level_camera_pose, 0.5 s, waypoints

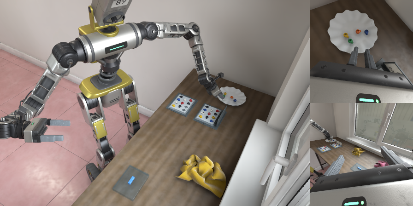R -310 726 639, 99 7 7, 9 -36 -93, 110. L 462 1025 1224, 67 73 15, 22 1 -98, 21. Base. Camera 1821, 3 67 74, 100 -4 0
R423682410599507507509464407110 L616756556567573515522501402021 B500500500

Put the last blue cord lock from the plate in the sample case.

L636759556559573535551501414021
